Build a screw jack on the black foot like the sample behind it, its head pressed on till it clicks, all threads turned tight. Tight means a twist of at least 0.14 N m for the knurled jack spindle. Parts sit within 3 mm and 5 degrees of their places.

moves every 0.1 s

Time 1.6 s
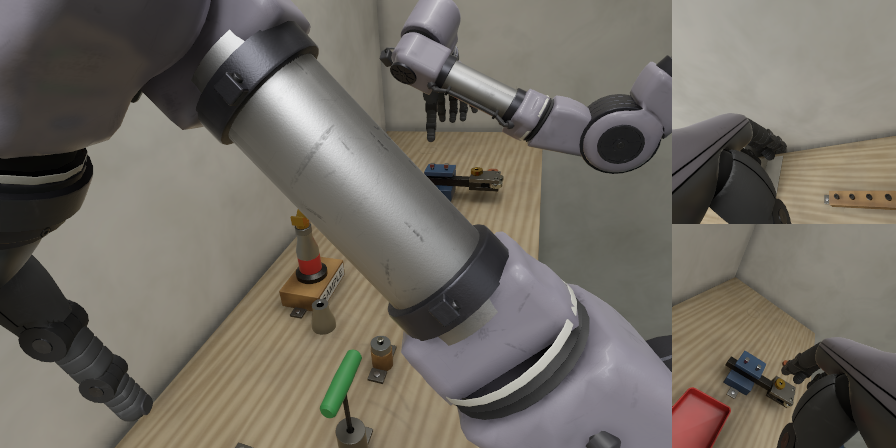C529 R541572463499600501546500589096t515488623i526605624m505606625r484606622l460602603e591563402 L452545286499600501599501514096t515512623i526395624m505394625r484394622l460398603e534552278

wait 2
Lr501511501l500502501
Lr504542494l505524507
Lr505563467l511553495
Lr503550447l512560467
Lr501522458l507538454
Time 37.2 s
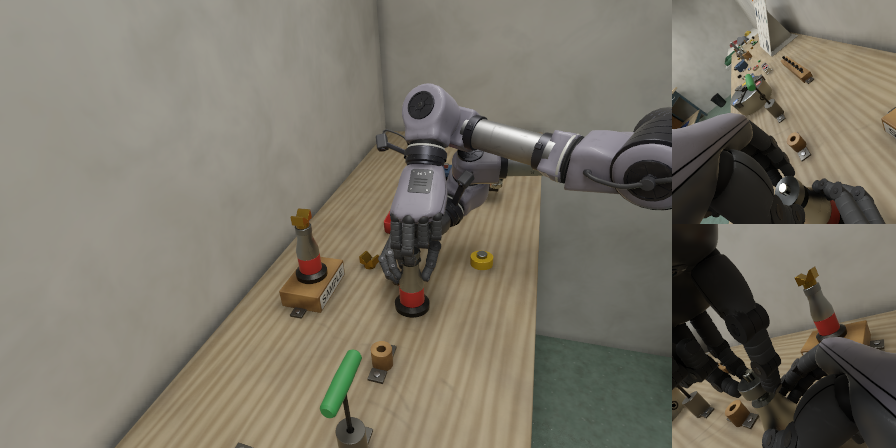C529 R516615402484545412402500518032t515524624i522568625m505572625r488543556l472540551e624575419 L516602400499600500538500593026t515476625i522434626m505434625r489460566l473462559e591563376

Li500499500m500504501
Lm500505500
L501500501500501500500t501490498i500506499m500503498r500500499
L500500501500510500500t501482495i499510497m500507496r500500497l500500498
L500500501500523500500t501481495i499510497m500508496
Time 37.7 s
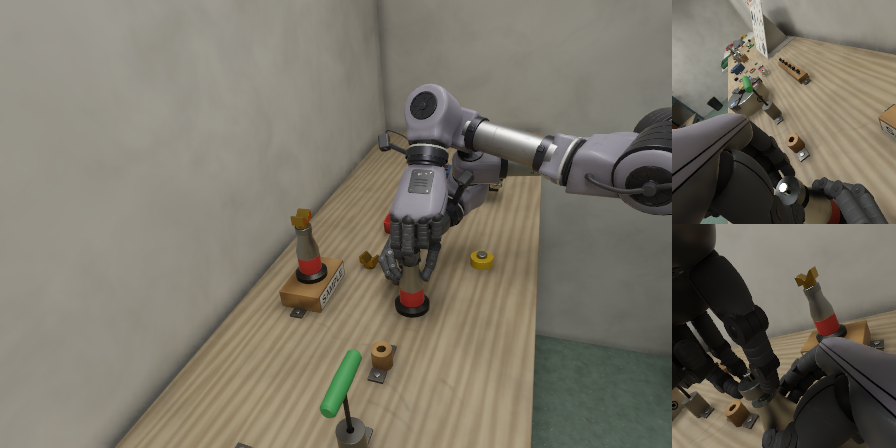C529 R516615402484545412402500518032t516524624i522568625m505572625r488543556l472540551e624575419 L516602401500600500544500590023t515474624i522435626m505437625r489460565l473462559e593566376

L500500500500538500500t502480495i499511497m500510496r500500497l500500497
L500500500500549500500t502479494i499512497r500500497
L500500500500554500500t503477493i499513496m500511495l500500498
L500500500500555500500t503474491i499515495m500513494r500500497l500500498
L500500500500555500500t503472490l500500498
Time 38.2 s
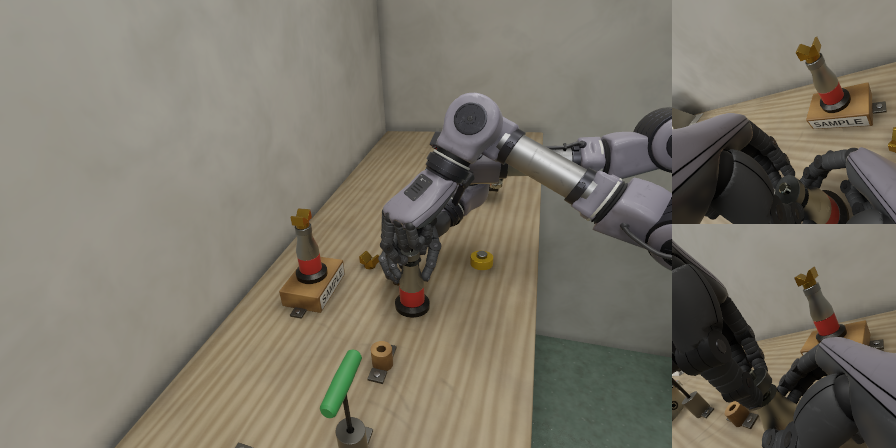C529 R516615402484545412402500518032t516524624i522568625m505572625r488543556l472540551e624575419 L516602401501600501597499522022t515473624i522435625m505437625r489460560l473462555e604588370

L500500501500556500500i499515495m500513494r500499497l500499498
L500500501500556500500r500499497l500499498
L500500501500557500500l500499498
L501500500500557500500
L501500501501555500500r500499499l500499499
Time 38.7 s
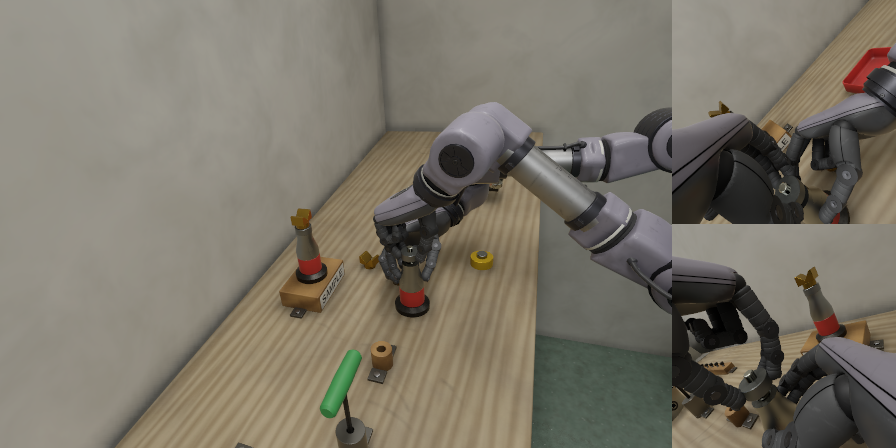C529 R516615402484545412402500518032t516524624i522568625m505572625r488543556l472540551e624575419 L516602401500600499568499426021t514473624i522435625m505437625r488459557l473461552e596593357

L501500501501557499500
L501500500500558499500
L501500500500556499500
L501500500501553499500
L501500500501546499500
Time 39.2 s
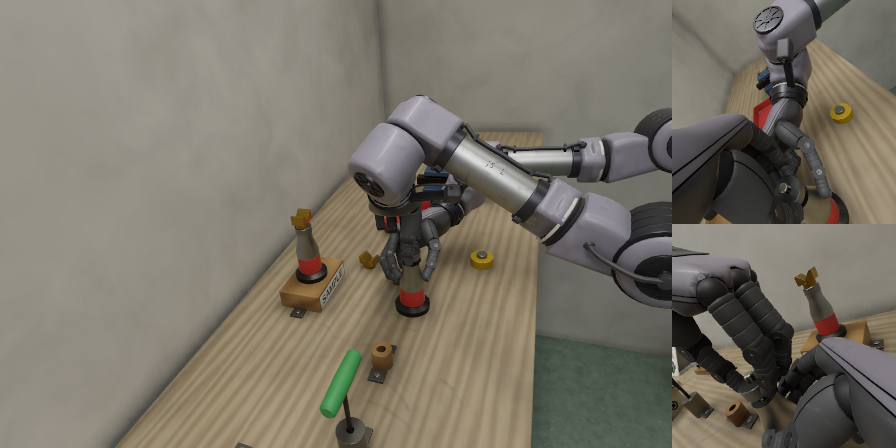C529 R516615402484545412402500518032t516523624i522568625m505571625r488543556l472540551e624575419 L516602401500600499479499402021t514473624i522435625m505437625r488458556l472461552e577575351

L501500500501536500500
L501500500501526500500
Rt502530490m500487496 L501500500500512500500t504474491r500499500l500499499
hold
Lt504472490
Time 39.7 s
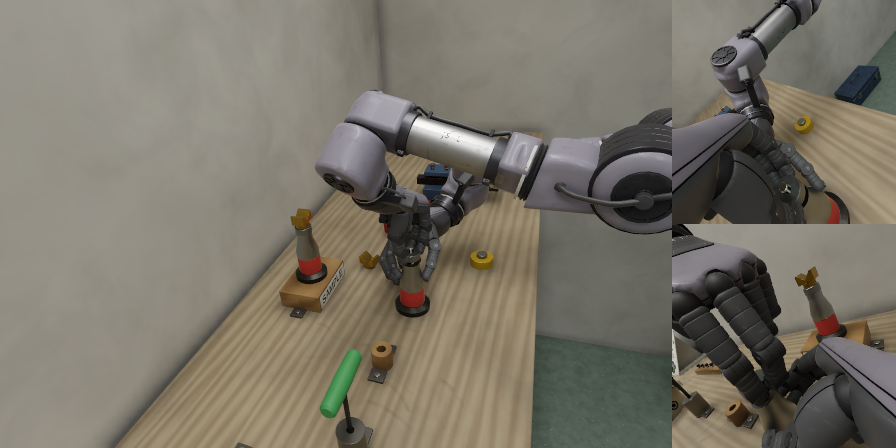C529 R516615402484545412402500518032t515523624i522568625m505571625r488543556l472540551e624575419 L517602401500600500435500424021t515473624i522435625m505438625r488457556l472460551e571557355

L501500500500500500500
hold
hold
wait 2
Lt503477493i499512496m500510496
L500500500500497500500t501491498i500505499m500504499
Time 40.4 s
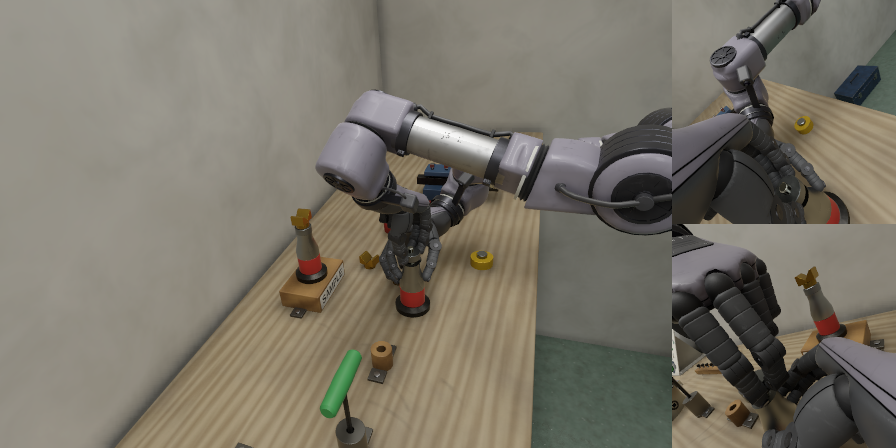C529 R516615402484545412402500518032t515523624i522568625m505571625r488543556l472540551e624575419 L517602401500600500436500424022t515473624i522435625m505437625r488457556l472460551e572557355

L500500501500487500500t500501500i500499500m500499500
L500500500500476500500
L500500500500464500500i500499500
L500501500500453500500t501500500i500499500m500499500
L501502500500447500500t501502500i500497500m500497500
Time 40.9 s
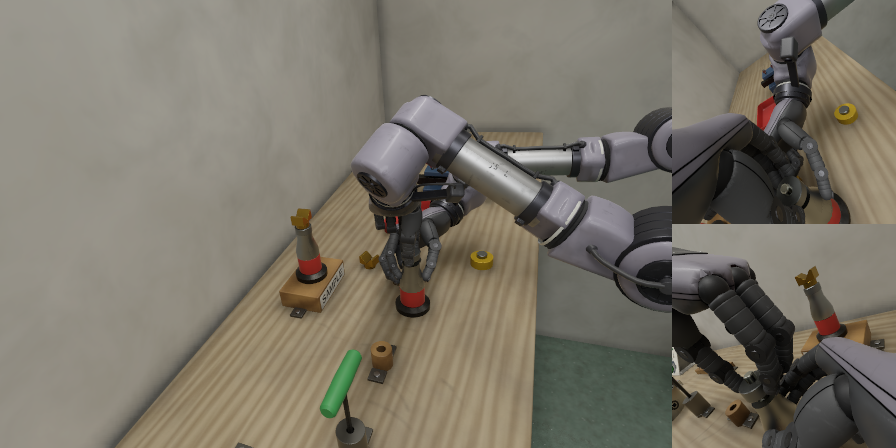C529 R516615402484545412402500518032t515523624i522568625m505572625r488543556l472540551e624575419 L516602401500600499493499400027t515476625i522433626m505435625r488457556l472460551e579579350

L501501500500445500500t501504500i500495500m500494500r500501502l500501502
L500500500500444500500t500503500i500496500r500502506l500501504
L499500500500443500500t500500499r500503507l500501504
L500501500500443500500t500498500r500502506l500501505
L500501500499444501500r500501504l500501504
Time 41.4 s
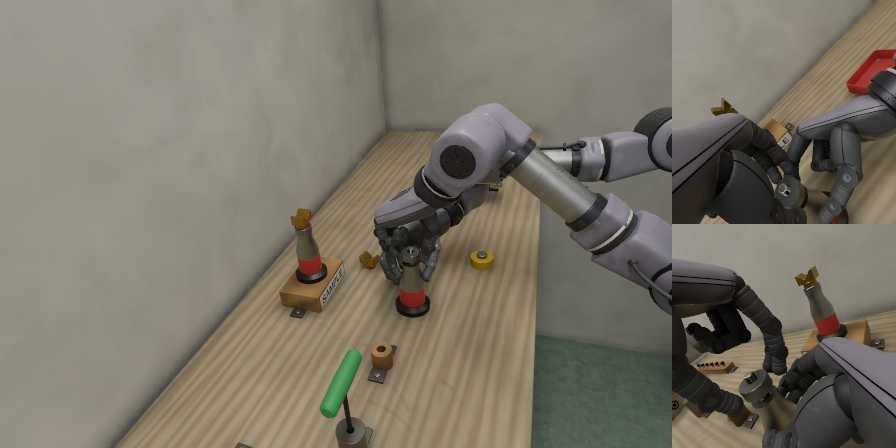C529 R516615402484545412402500518032t515523624i522568625m505572625r488543556l472540551e624575419 L516602401501600501583500445033t515478624i523429626m505430625r489460564l473461556e598593358

L500500500498443501500i500501500r500500503l500501504
L500500500498443500500
L500500500498444500500
L500500501498445500500
L500500501499445500500
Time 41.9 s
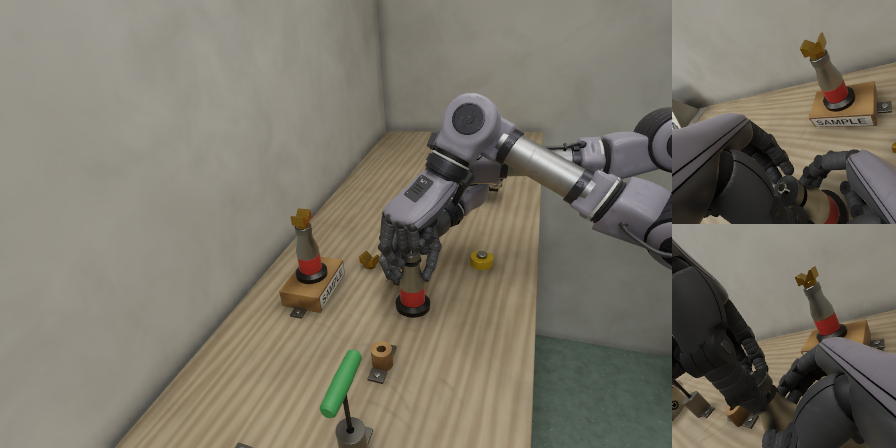C529 R516615402484545412402500518032t515523624i522568625m505572625r488543556l472540551e624575419 L516603401501600501589499546032t515477625i523430626m505430625r489460566l473462559e603586371

L500499500499444501500
L501499500499451501500
L500499500499461500500
L500500499500476500500
L500499498500491500500
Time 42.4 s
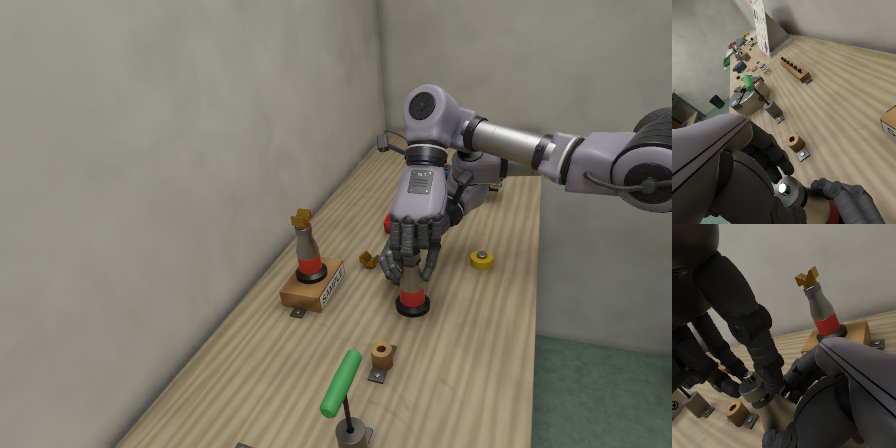C529 R516615402484545412402500518032t515523624i522568625m505572625r488543556l472540551e624575419 L516602400499600500538500593032t515477625i523430626m505430625r489460566l473462559e592564376

hold
L501501500
hold
Lt500499500i500502500m500501500
Lt500495500i500505500m500504500
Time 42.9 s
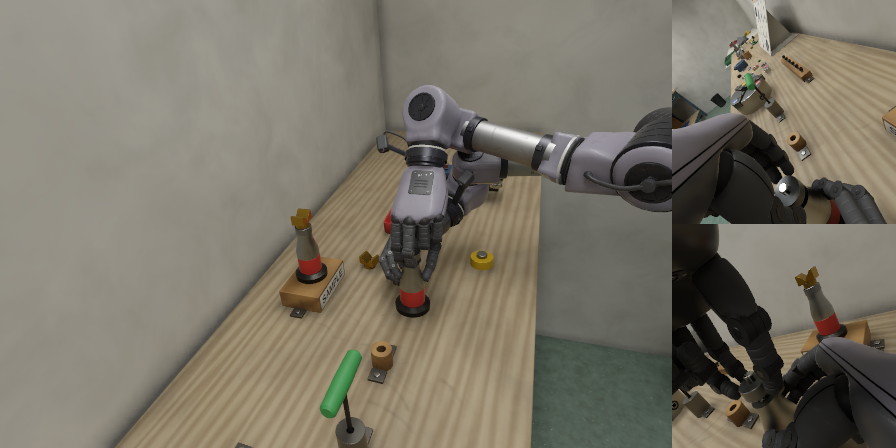C529 R516615402484545412402500518032t515523624i522568625m505572625r488543556l472540551e624575419 L516602400500600500538500593031t515477625i522431626m505431625r489460566l473462559e591564376

Lt500494500i499506500m500505500
Lt500494500i499506500m500505500
Lt500500499i500501500m500505500
L501500500500501500500t500496499i500504499m500501500
Lt501485496i499509497m500505497r500500499l500500499
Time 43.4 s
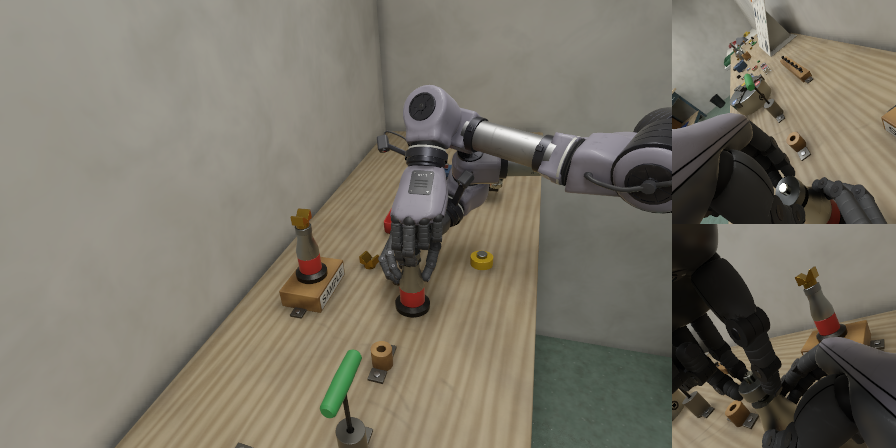C529 R516615402484545412402500518032t515523624i522568625m505572625r488543556l472540551e624575419 L516602400500600500539500592024t515475625i522434626m505435626r489460566l473462559e592564376

Lt502474492i499514495m500509495r500500497l500500497
L500500500500501500500t503469489i499517494m500513494
L500500500500510500500m500512495r500500497
L500500500500523500500r500500497l500500498
L500500500500537500500t503472490i499516495l500500498
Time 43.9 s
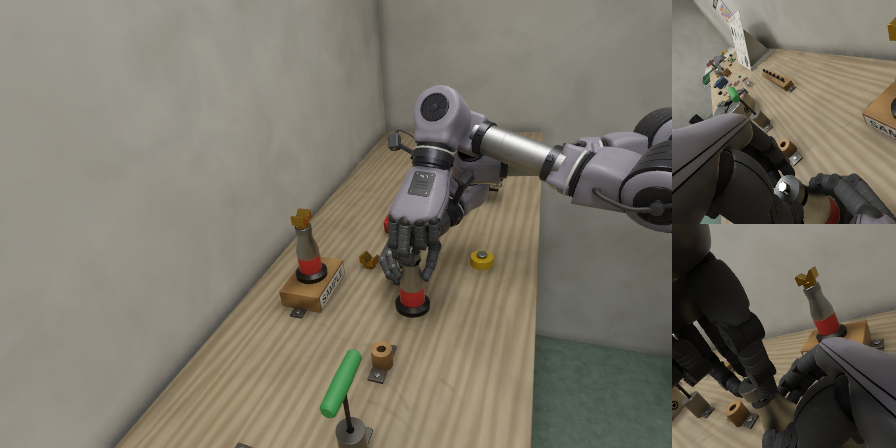C529 R516615402484545412402500518032t515523624i522568625m505572625r488543556l472540551e624575419 L516602401500600501560499580021t515472624i522435625m505436625r489460561l473462556e595571375

L500500500500548500500t502479493i499513496m500508497r500500497l500500498
L500500500500554500500t503476492i499514496m500510497l500499498
L500500501500556500500t503473490i499516495m500511495r500499497l500499498
L500500500500557500500t504471490m500512495l500499498
L500500500500555500500r500499498l500499498
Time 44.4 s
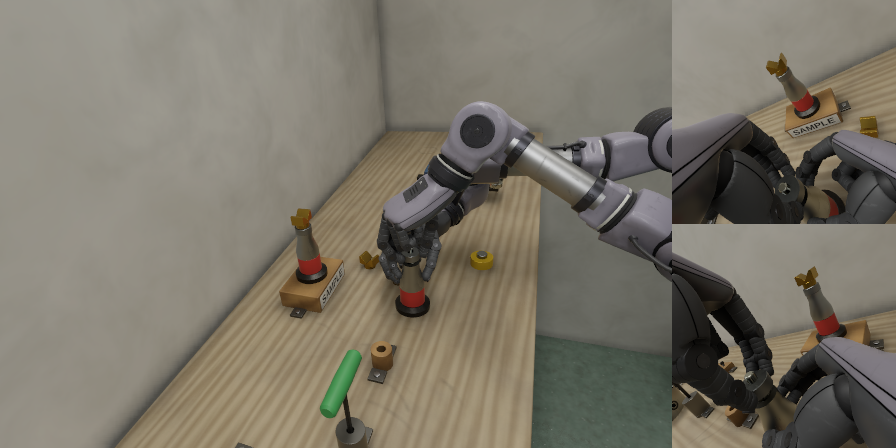C529 R516615402484545412402500518032t515523624i522568625m505572625r488543556l472540551e624575419 L516603401501600501600499501021t515472624i522435626m505436625r488459558l473461553e605590368

L500500500500556501500r500499499
L500500501500557501500i499517494r500499499l500499499
L500500501500556500500
L500500501500556499500
L500500500500556499500
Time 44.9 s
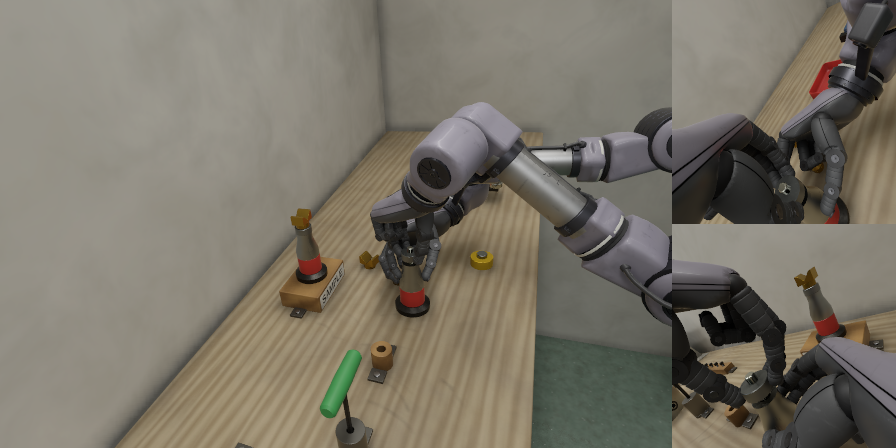C529 R516615402484545412402500518032t515523624i522568625m505572625r488543556l472540551e624575419 L516603401500600499541499409021t515473624i522435625m505436625r488458556l472460551e592592354

L501500500500556499500
L501500500500555499500
L501500500501555499500
L501500500501547499500
L501500500500536499500
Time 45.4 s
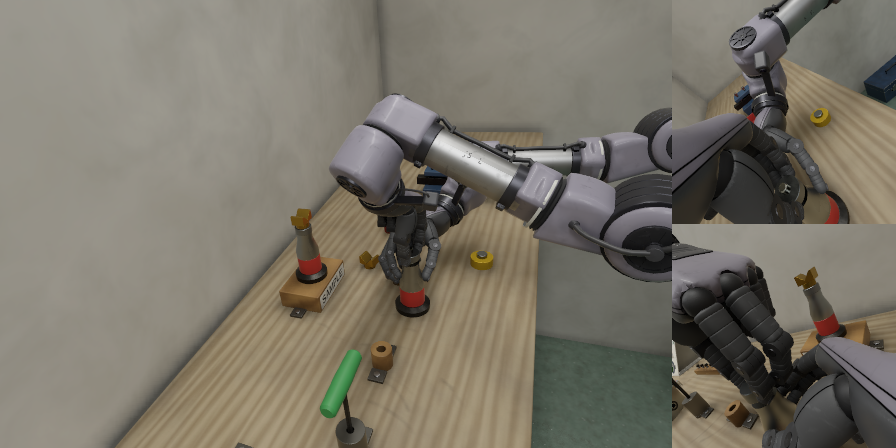C529 R516615402484545412402500518032t515523624i522568625m505571625r488543556l472540551e624575419 L516603401500600500449500414021t515473624i522435625m505437625r488458556l472460551e575570352

L501500500500526500500
L501500500500513500500
hold
L501500500500500500500
hold
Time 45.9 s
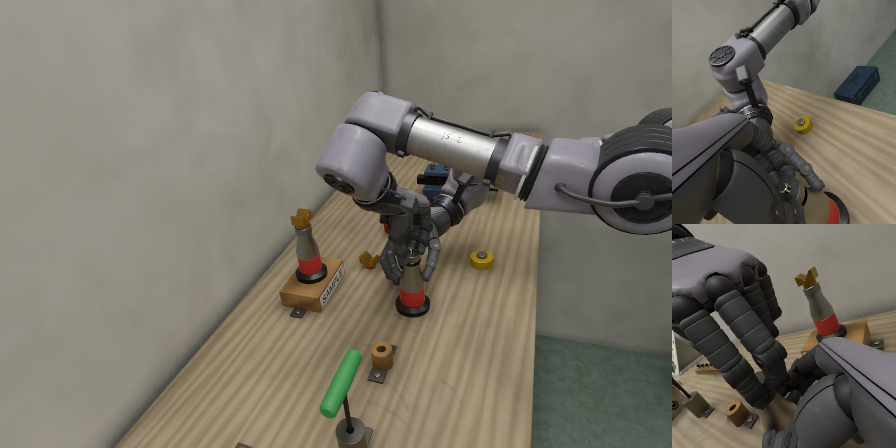C529 R516615402484545412402500518032t515523624i522568625m505571625r488543556l472540551e624575419 L517603401500600500435500424021t515473624i522435625m505437625r488458556l472460551e571557355

hold
Lt502482494i499510497m500507497
L500500501500497500500t500497500i500502500m500501500
L500500501500487500500t500501500i500499500m500499500
L500500500499476500500
L500501499499463500500t500499500i500499500m500499500
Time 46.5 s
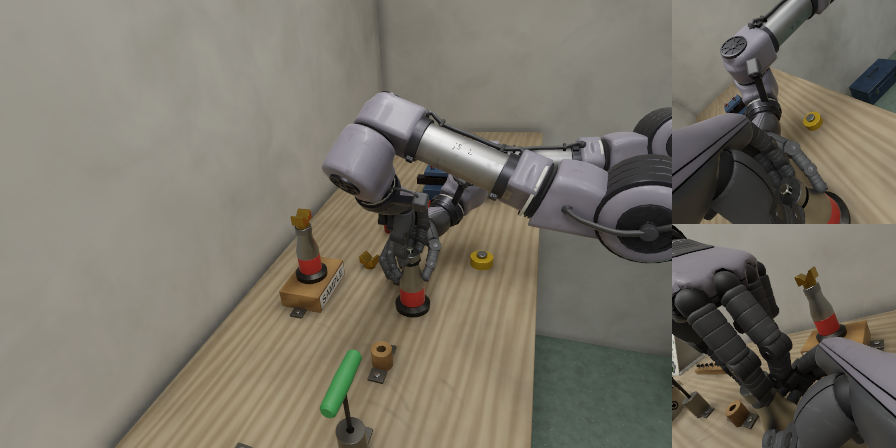C529 R516615402484545412402500518032t515523624i522568625m505571625r488543556l472540551e624575419 L517603401500600499450500413026t514476625i522434626m505436625r488458556l472460551e574567353

L500501500500453500500t501499500i500499500m500498500
L501502500500447500500t501502500i500496500m500496500
L501502500500443500500t501503499i500495499m500496500r500501504l500501503
L500501500500443500500t501502499i500497500m500496500r500502506l501502505
L499500500500444501500t500500499r500502506l501502506
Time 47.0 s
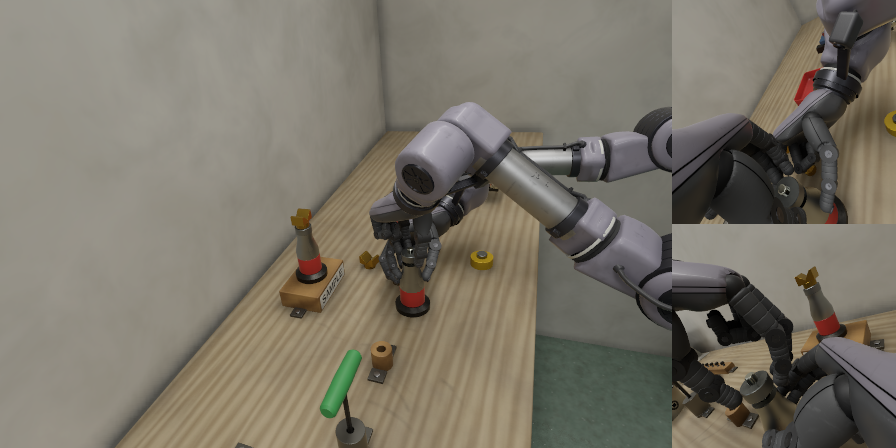C529 R516615402484545412402500518032t515523624i522568625m505572625r488543556l472540551e624575419 L516603401501600500545499410033t515478624i523430625m505431625r488459560l473461554e591591352

L500500500500444501500t500499500r500501505
L500501499499443501500r500500504l500501503
L500500499498443500500l500500502
L500500500498443500500
L500500500498444501500l500500501
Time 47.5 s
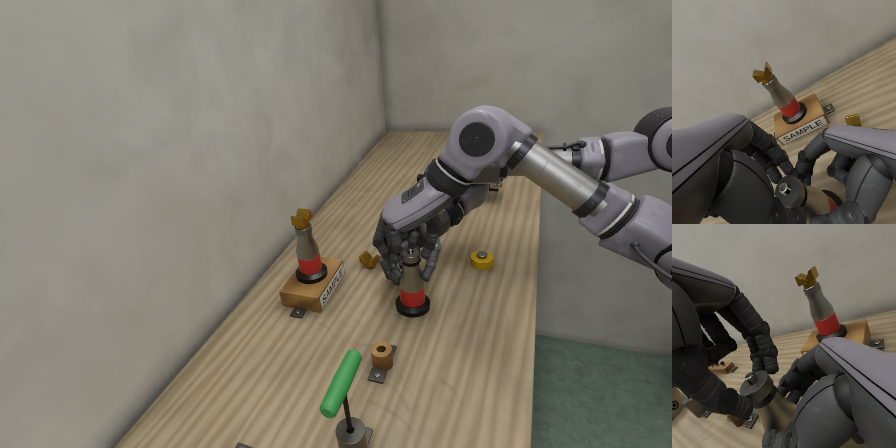C529 R516615402484545412402500518032t515523624i522568625m505572625r488543556l472540551e624575419 L516603401501600501600499495032t515477624i523430626m505430625r489460566l473462559e605591367

L501500500498444501500
L501500500499444500500
L500500501499444500500
L500499500499452500500
L500498499499462500500
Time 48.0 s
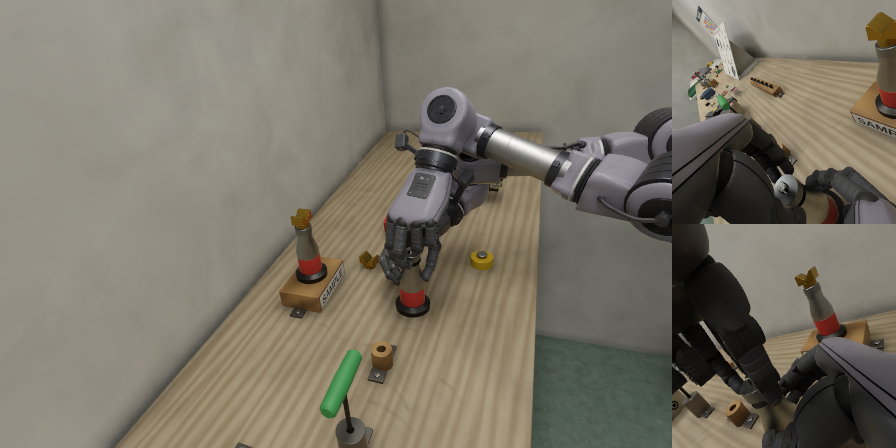C529 R516615402484545412402500518032t515523624i522568625m505571625r488543556l472540551e624575419 L516603401500600501557499582032t515477624i523430626m505430625r489460566l473463560e596572375

L501500498499476500500
hold
hold
hold
Li500502499
L500500500t500496500i499506499m500503500
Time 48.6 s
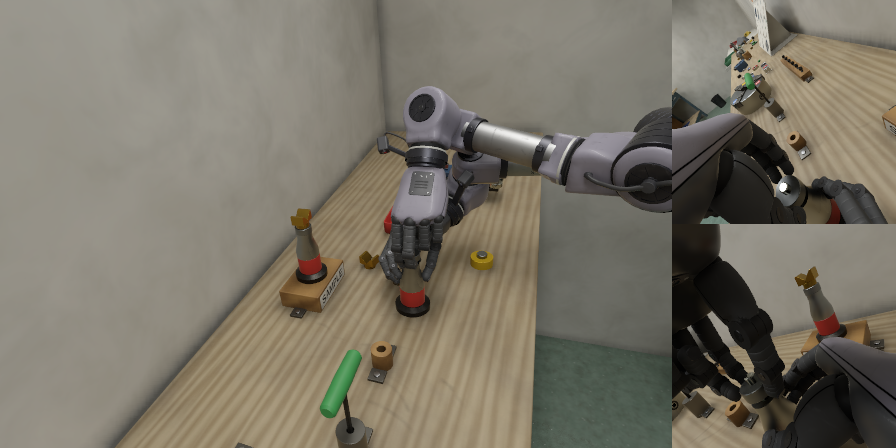C529 R516615402484545412402500518032t515523624i522568625m505572625r488543556l472540551e624575419 L517603400500600500538500592032t515477624i523430625m505430625r489460566l473463560e592564376

Lt500495500m500504500
Li500504500m500504500
Lt500501500i500498500m500504500
L500500500500501500500m500504500
Lm500504500
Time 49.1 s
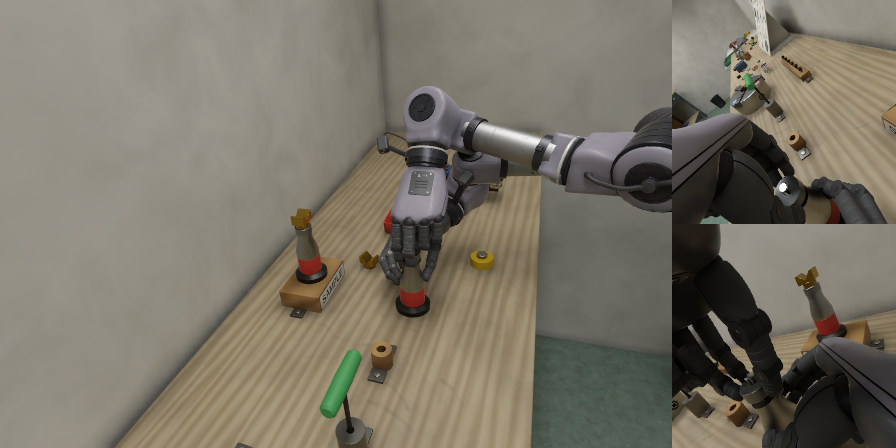C529 R516615402484545412402500518032t515523624i522568625m505572625r488543556l472540551e624575419 L516603400500600500539500592027t515476625i522433625m505435625r489460566l473463560e592564376

L500500500500503500500t500498500m500499500
L500500501500514500500t501489498i500504500m500503499r500500499l500500499
L500501501500527500500t501485497i499506499m500505498r500500497l500500497
L501502500500540500500t501486496i499506498m500507497
L500501500500551500500t501485496i499507498m500509497r500500497l500500497
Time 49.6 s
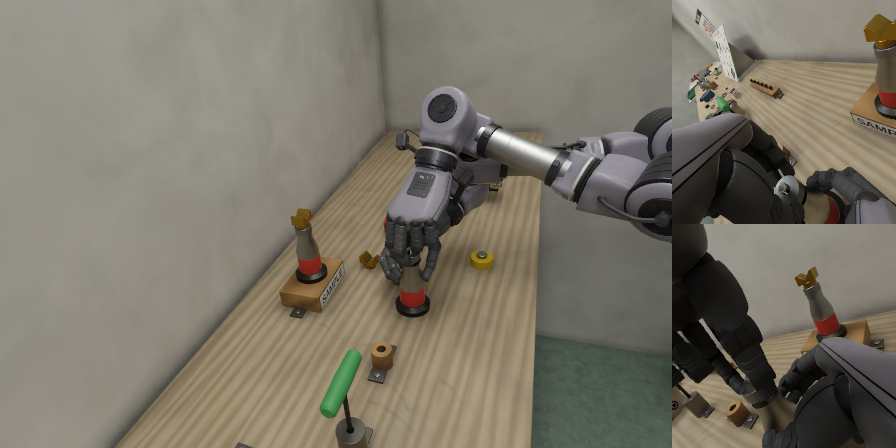C529 R516615402484545412402500518032t515523624i522568625m505571625r488543556l472540551e624575419 L516603401500600500571500571023t515473624i522434625m505435625r489460563l473462557e598577374

L500501500500555500500t501482495i499508498m500510496r500500497l500500498
L500501500500556500500t501479494i499509498m500511496l500500498
L500501500500556500500t502476492i499510497m500512495r500500497l500500498
L500501500500557500500t502474490i499511496m500513494l500499498
L500501500501556500500r500499497l500499498
